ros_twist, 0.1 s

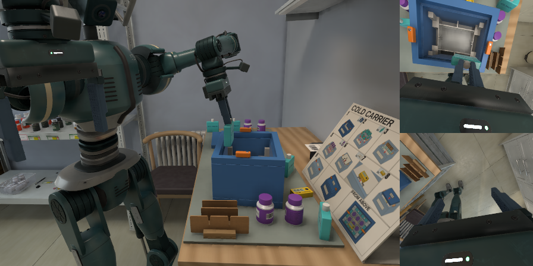R 354 -325 350, 0 0 -100, 0 -100 0, 110. L 393 146 258, 25 6 -97, 25 -97 0, 15. Base. Camera 676 -506 445, -48 82 -31, 87 49 -5

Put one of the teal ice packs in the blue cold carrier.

right_twist: {linear: {x: 0.000, y: 0.000, z: 0.000}, angular: {x: 0.00, y: 0.00, z: 0.00}}
right_gripper: {position: 0.110}
left_twist: {linear: {x: 0.221, y: 0.098, z: -0.120}, angular: {x: -0.03, y: 0.03, z: 0.19}}
left_gripper: {position: 0.000}
cmd_vel: {linear: {x: 0.000, y: 0.000}, angular: {z: 0.00}}
